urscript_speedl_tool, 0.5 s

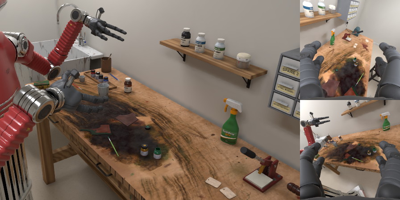R -178 423 892, 36 25 90, 81 40 -43, 124, tips 18 -70 147, 18 70 147, -18 70 147, -18 -70 147. L -149 412 1510, 81 23 -54, -49 -24 -84, 123, tips 18 70 147, 18 -70 147, -18 -70 147, -18 70 147. Camera 874, 2 45 89, 100 -5 0

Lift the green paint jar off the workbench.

speedl(in_tool([-0.067, 0.116, 0.106, -0.15, 0.08, -0.16]), a=5) # right
rq_move(72) # right
set_thumb([0.000, 0.023, 0.001]) # right
set_index([0.000, -0.035, 0.001]) # right
set_middle([0.000, -0.035, 0.001]) # right
set_ring([0.000, 0.035, 0.001]) # right
speedl(in_tool([-0.068, 0.060, 0.197, 0.28, -0.38, -0.13]), a=5) # left
rq_move(72) # left
set_thumb([0.000, -0.021, 0.001]) # left
set_index([0.000, 0.033, 0.001]) # left
set_middle([0.000, 0.033, 0.001]) # left
set_ring([0.000, -0.033, 0.001]) # left
